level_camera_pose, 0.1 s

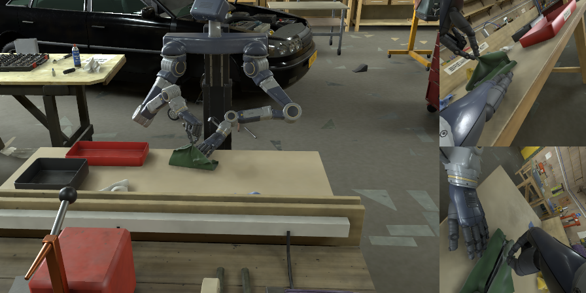R -129 810 1786, -8 95 -30, 96 -1 -28, 0, tips 15 40 123, 16 54 124, 7 45 63, -11 43 56, -22 42 51. L -77 957 1897, -24 96 -15, 59 27 76, 30, tips 55 -104 75, 27 -143 97, 4 -154 102, -17 -145 97, -39 -123 85. Base. Camera 1744, 0 43 90, 100 1 0
R468702696492595470596499472000t500500500i500500500m500500500r500500500l500500500 L481739724476596485559527576030t500500500i500500500m500500500r500500500l500500500 B500500500

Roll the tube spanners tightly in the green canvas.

R468702696491595471596500472000t503524489i505477488m500499501 Lr500501501
